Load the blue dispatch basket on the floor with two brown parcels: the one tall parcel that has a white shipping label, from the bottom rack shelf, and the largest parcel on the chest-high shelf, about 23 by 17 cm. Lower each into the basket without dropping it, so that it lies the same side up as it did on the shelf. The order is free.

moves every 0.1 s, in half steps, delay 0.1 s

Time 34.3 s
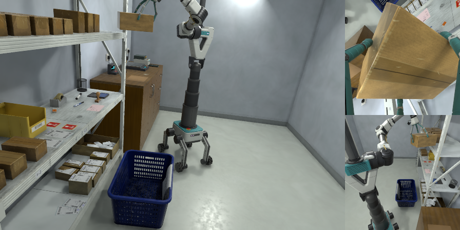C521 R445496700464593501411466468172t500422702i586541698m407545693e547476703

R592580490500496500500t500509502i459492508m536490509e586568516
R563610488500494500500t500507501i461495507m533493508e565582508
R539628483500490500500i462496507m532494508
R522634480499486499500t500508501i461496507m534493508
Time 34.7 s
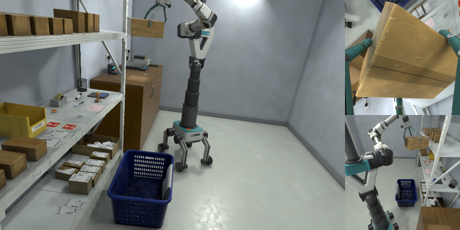C521 R462506698465594501412467467172t500421702i587538698m408543694e564484708

R514634476499480499500m533493508
R505626473499478499500t500506502i463497507m531494508
R502610473497478500500i464498507m530495508
R499590476497480500500t500505502i465499507m529496508
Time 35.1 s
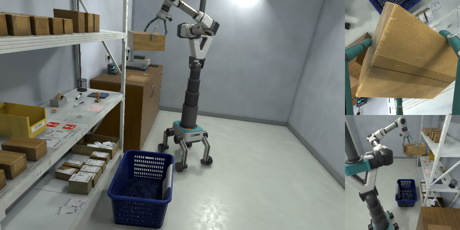C521 R464530693467594497415469458172t500421702i587538698m407543694e570499708

R498562483497484500500t500509501i460496507m535493508
R500532492t500512501i455492507m541490509
Rt500513501i453491507m542489509
Rt500511502i455492507m541490509
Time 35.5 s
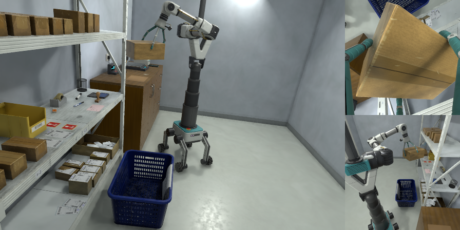C521 R464540689469595495418470451171t500422702i587540698m407544694e570503708

Rt501508502i458494507m538492509
Rt501505501i462497507m534494508
Rt501504501i463498507m533495508
Rt501505501i461497507m535495508
Rt501506501i461496507
Rt501507501i460495507m536494509
Rt501507501i459495507m537494509
Ri459496507
Rt501506501i460496507m536495509
Rt501505501i461497507m535495508
Rt501504501
Rt501503501i462498507m534496508
Rt501504501
R503494506t501505501i460497507m536495509
R503500506t501508501i454493507m541492509e493510496
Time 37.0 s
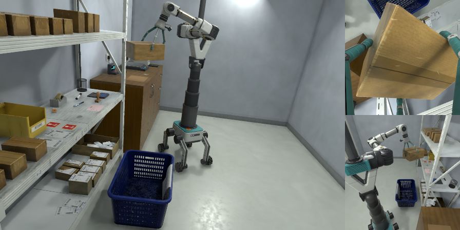C521 R464541689469595494418470451172t500422703i587540698m407544694e570503708

R504508504t501509501m542492509e493524496
R503518503t501508501i455494507m540493509e490540493
R503526503t501506501i456495507m539494509e490548493
R501536504t501504501i458497507m537495509e490558490
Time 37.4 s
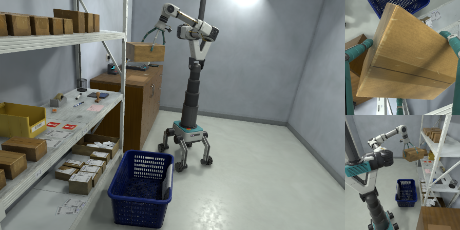C521 R464544689469595494418470451171t500423703i587540698m407544694e570505708

R501544504t501503501i460498507m535496509e490566490
R503554506t501502501i461498507m534497508e489576488
R504562504t501503500m535497508e491584487
R504568504t501505501i458496507m538495509e493588487
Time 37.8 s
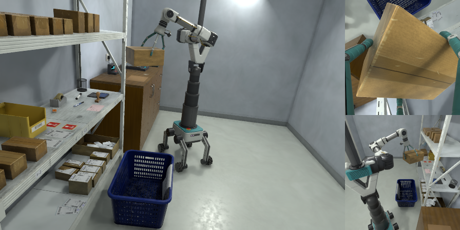C521 R464552689469595494418470451172t500422703i586541698m406545693e569515707

R503570503t501508501i452493507m544492509e493588487
R501566504498500504500t501507501i455495507m541493509e492584486
R503560503t501505501i457496507m539495509e493580484
R503558503t501503501i457497507m538495509e493578484
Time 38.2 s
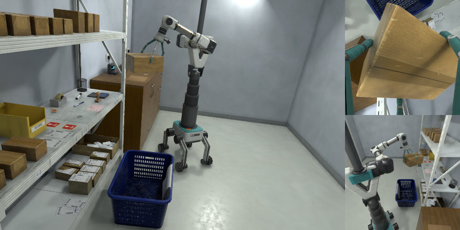C521 R464564689469595494418470451172t500423703i586541698m407545693e569528705

R504556504t501503501i458497507m537496509e494576481
R504556504t501502500i459498506m536496508e494576481
R504556504t501504501i457497507m539495509e492576480
R503558503t501505501i456496507m540495509e494578479
